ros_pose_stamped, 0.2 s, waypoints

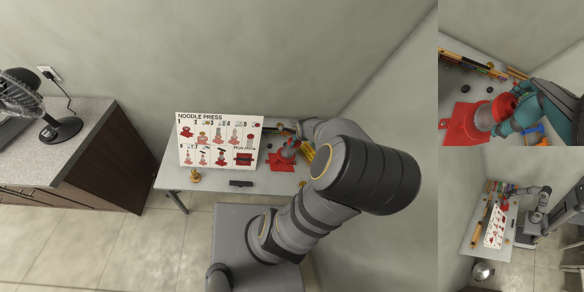R 447 -167 197, 0 0 -100, 80 -60 -1, 68, tips 13 -1 105, 18 79 105, 3 79 106. Base. Head 3 54. Camera 12 162 737, 59 3 -81, 5 -100 0
pose: {position: {x: 0.4467, y: -0.1671, z: 0.1969}, orientation: {x: -0.896, y: -0.445, z: 0.001, w: 0.003}}
gripper: {position: 0.0675}
thumb: {thumb_x: 0.0125, thumb_y: -0.0009, thumb_z: 0.1047}
index: {index_x: 0.0180, index_y: 0.0790, index_z: 0.1054}
middle: {middle_x: 0.0029, middle_y: 0.0795, middle_z: 0.1057}
base: {forward: 0.0000, left: 0.0000, turn_left: 0.000}
head: {pan: 0.051, tilt: 0.944}

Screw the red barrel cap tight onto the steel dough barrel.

pose: {position: {x: 0.4469, y: -0.1680, z: 0.1966}, orientation: {x: -0.777, y: -0.629, z: 0.002, w: 0.003}}
gripper: {position: 0.0681}
thumb: {thumb_x: 0.0124, thumb_y: -0.0007, thumb_z: 0.1047}
index: {index_x: 0.0179, index_y: 0.0794, index_z: 0.1054}
middle: {middle_x: 0.0029, middle_y: 0.0800, middle_z: 0.1057}
head: {pan: 0.049, tilt: 0.942}
